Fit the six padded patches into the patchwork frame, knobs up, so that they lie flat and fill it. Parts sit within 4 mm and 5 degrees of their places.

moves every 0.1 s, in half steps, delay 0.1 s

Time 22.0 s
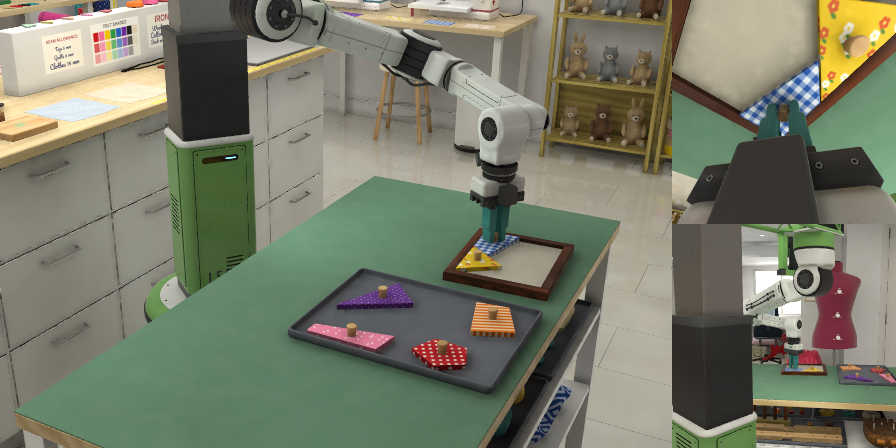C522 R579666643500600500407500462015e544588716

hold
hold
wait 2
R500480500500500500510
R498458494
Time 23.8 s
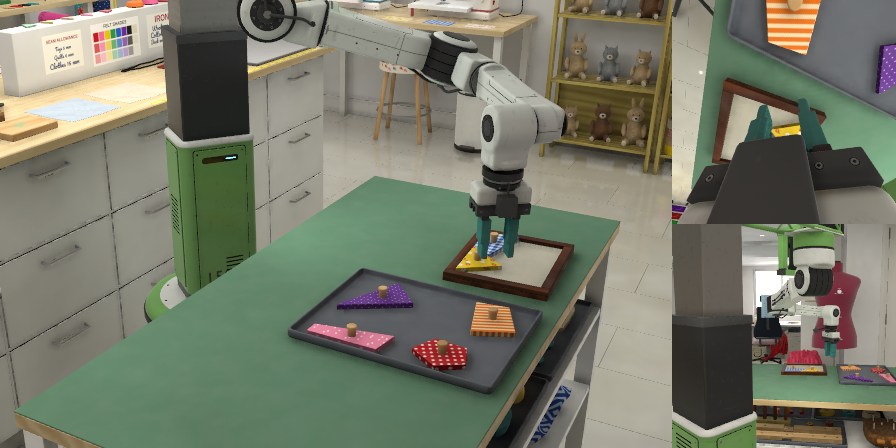C522 R568652591499600501400499491036e556581671

R480516404499516498500e481508406
R483524423500512500500e478510420
R490528450e481512449
R496524474e488510475
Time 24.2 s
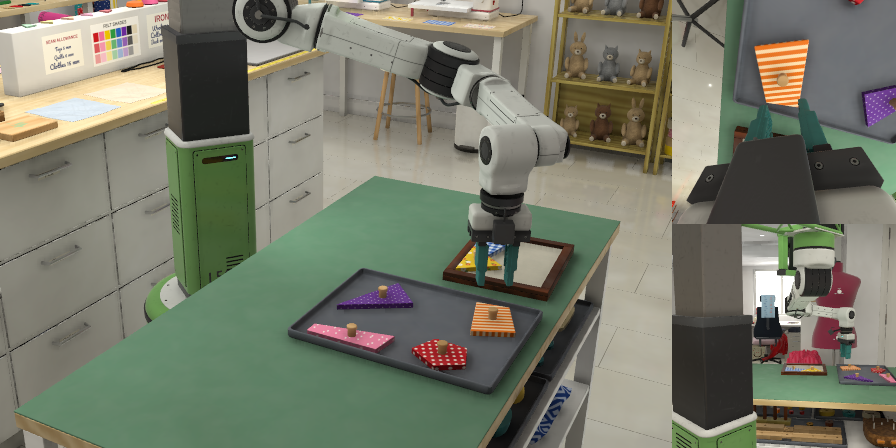C522 R564655571500600501400500502036e552582651

R499516492497500499500
hold
hold
hold
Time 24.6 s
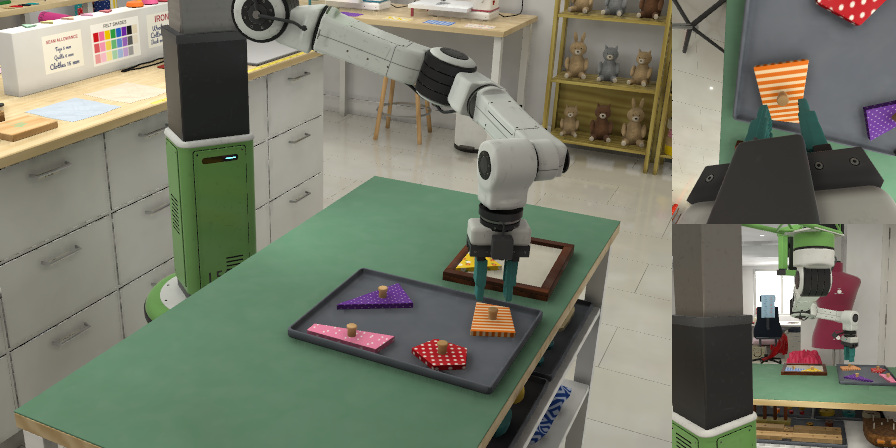C522 R563659567500600500400500503036e551584647

hold
R501514497
R501528493
R502536495
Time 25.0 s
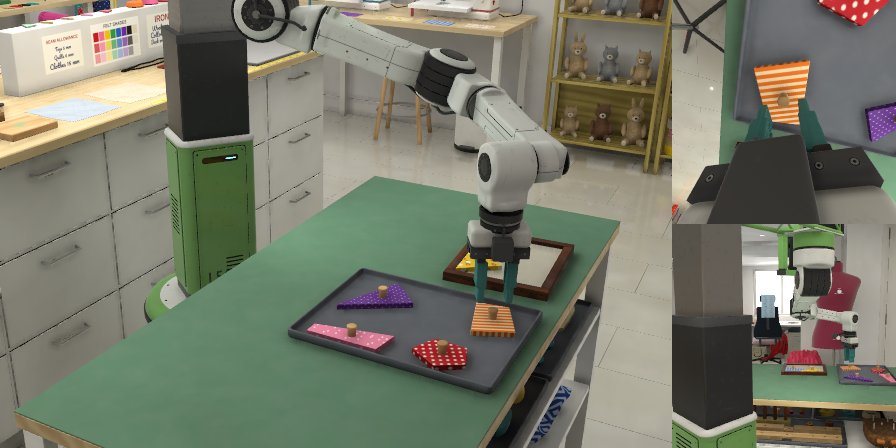C522 R564661567500600500400500503036e551585647

R501532497500500500464
R500524500
R498514501
hold
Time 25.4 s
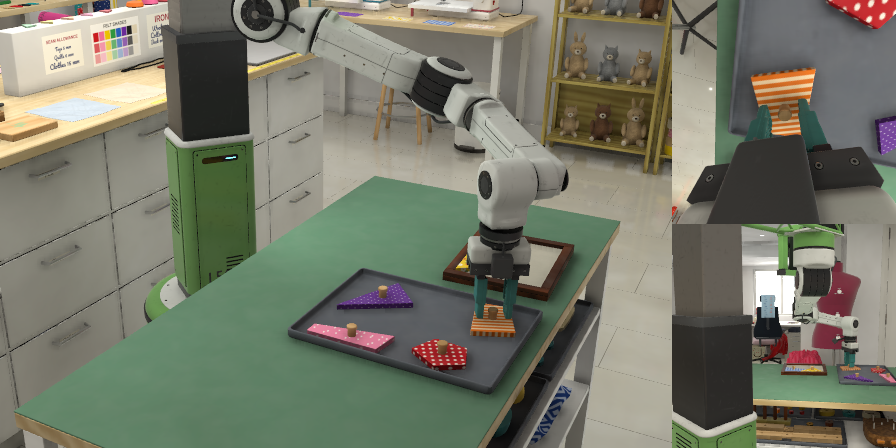C522 R564667566500600500400500503036e549588645

hold
hold
hold
hold
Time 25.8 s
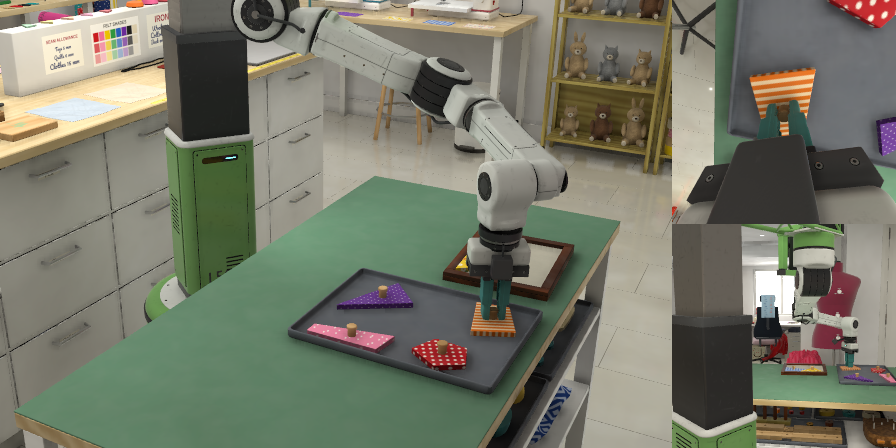C522 R564667567500600500400500503015e549589645

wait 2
R500480500
R502460504500498500500
R510436520500490500500e521464526
R520428539500480500500
